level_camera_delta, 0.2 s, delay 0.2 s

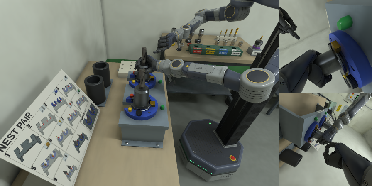R 100 380 910, -98 17 1, -1 -1 -100, 0, tips 32 78 94, 29 110 121, 5 40 63, -10 38 59, -22 37 55. L -4 445 736, -95 31 -2, 2 -1 -100, 28, tips 16 -17 123, 21 -72 126, 3 -48 115, -11 -43 109, -20 -31 94. Base. Camera 656, 2 64 77, 100 -3 0

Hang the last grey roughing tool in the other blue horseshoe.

R500500499500500500500t500500500i500500500m500500500r499500500l500499501 L502485501504503501485t499467492i499509499m502507496r502507493l507502496 B500500501
